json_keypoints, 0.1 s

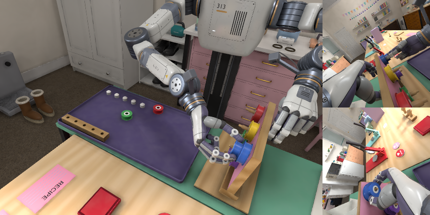R 684 151 156, 9 99 -12, 87 -14 -48, 35, tips 15 21 124, 24 71 126, 6 72 125, -10 43 56, -22 42 51. L 587 237 162, 28 -16 -95, -96 4 -29, 46, tips 15 -16 124, 24 -77 125, 7 -77 125, -10 -40 66, -21 -39 59. Base. Camera 1086 122 535, -73 -31 -60, -43 90 6
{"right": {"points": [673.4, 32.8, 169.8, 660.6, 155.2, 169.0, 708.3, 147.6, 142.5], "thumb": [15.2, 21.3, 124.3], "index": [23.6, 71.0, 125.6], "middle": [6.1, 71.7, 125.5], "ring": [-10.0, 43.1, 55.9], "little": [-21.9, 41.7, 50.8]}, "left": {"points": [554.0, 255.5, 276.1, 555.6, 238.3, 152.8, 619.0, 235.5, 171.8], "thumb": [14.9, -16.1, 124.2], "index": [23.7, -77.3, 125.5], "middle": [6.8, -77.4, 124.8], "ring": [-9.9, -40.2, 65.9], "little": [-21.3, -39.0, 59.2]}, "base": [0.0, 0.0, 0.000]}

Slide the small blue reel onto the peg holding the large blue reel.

{"right": {"points": [673.5, 35.1, 169.2, 667.3, 156.5, 164.7, 702.1, 150.9, 145.5], "thumb": [16.3, 32.6, 122.0], "index": [22.9, 65.3, 124.5], "middle": [6.1, 66.2, 124.1], "ring": [-10.2, 43.4, 55.7], "little": [-21.6, 41.7, 50.8]}, "left": {"points": [553.8, 255.0, 276.2, 555.5, 237.8, 152.9, 618.7, 234.9, 171.9], "thumb": [15.1, -15.4, 124.6], "index": [23.9, -77.2, 125.5], "middle": [6.9, -77.3, 124.8], "ring": [-9.9, -39.8, 66.2], "little": [-21.1, -39.1, 58.5]}, "base": [0.0, 0.2, 0.000]}
